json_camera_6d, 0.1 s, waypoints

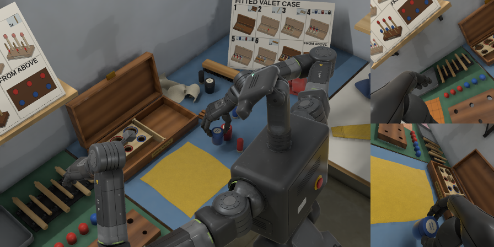R 114 28 1984, 5 72 69, -99 12 -6, 37, tips 15 19 124, 24 71 125, 6 71 125, -10 41 58, -21 41 53. L -250 170 1486, 5 72 69, 81 37 -45, 96, tips 15 12 123, 21 -106 124, 4 -106 125, -13 -107 122, -28 -104 102. Base. Camera 1496, -5 -72 -69
{"right": {"position": [0.114, 0.028, 1.984], "rotation": [0.124, 0.685, -0.718, -0.991, 0.119, -0.058], "gripper": 0.037, "thumb": [0.015, 0.019, 0.124], "index": [0.024, 0.071, 0.125], "middle": [0.006, 0.071, 0.125], "ring": [-0.010, 0.041, 0.058], "little": [-0.021, 0.041, 0.053]}, "left": {"position": [-0.250, 0.170, 1.486], "rotation": [0.581, -0.584, 0.567, 0.812, 0.375, -0.447], "gripper": 0.096, "thumb": [0.015, 0.012, 0.123], "index": [0.021, -0.106, 0.124], "middle": [0.004, -0.106, 0.125], "ring": [-0.013, -0.107, 0.122], "little": [-0.028, -0.104, 0.102]}, "base": [0.000, 0.000, 0.000]}

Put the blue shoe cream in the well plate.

{"right": {"position": [0.023, 0.003, 1.987], "rotation": [0.122, 0.683, -0.720, -0.991, 0.118, -0.055], "gripper": 0.021, "thumb": [0.015, 0.034, 0.121], "index": [0.023, 0.064, 0.124], "middle": [0.006, 0.063, 0.123], "ring": [-0.011, 0.043, 0.056], "little": [-0.021, 0.041, 0.052]}, "left": {"position": [-0.250, 0.170, 1.487], "rotation": [0.582, -0.583, 0.567, 0.812, 0.374, -0.448], "gripper": 0.096, "thumb": [0.015, 0.012, 0.123], "index": [0.021, -0.106, 0.124], "middle": [0.004, -0.106, 0.125], "ring": [-0.013, -0.107, 0.122], "little": [-0.028, -0.104, 0.102]}, "base": [0.000, 0.000, 0.000]}
